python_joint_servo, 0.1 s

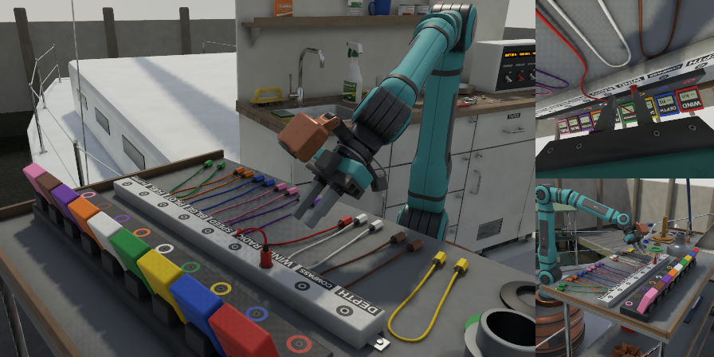R joints 4 -3 111 -35 34 50, 748 -123 93, 62 -37 -69, 52 85 1, 28. Camera 1389 131 436, -83 -42 -37, -46 89 0
arm.servo_j([0.073, -0.053, 1.938, -0.618, 0.600, 0.879])
arm.gripper.move(0.028)

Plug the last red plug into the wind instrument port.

arm.servo_j([0.118, -0.053, 1.879, -0.277, 0.769, 0.524])
